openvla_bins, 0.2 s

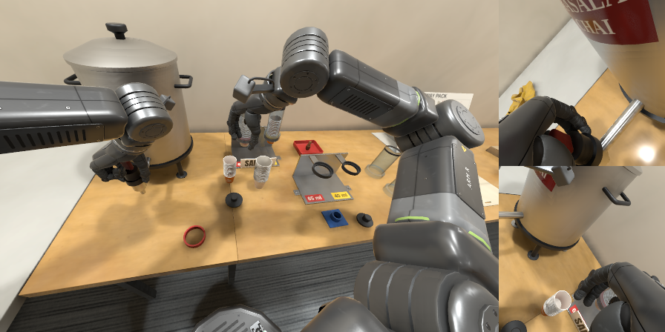R -15 -68 432, -10 71 70, -65 -58 50, 41, tips 15 19 124, 24 75 125, 6 75 126, -10 40 66, -21 39 60. L -292 26 422, -10 71 70, 99 16 -2, 37, tips 15 -20 126, 25 -71 126, 6 -72 126, -10 -40 66, -21 -40 59. Head -32 36. Camera 498, 9 -71 -70

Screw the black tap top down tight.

128 128 128 128 128 128 110 128 128 128 128 128 128 128 128 128 128 128 128 128 128 128 128 129 128 121 185 182 59 129 121 125 127 131 127 128 131 126 128 128 126 128 128 126 128 128
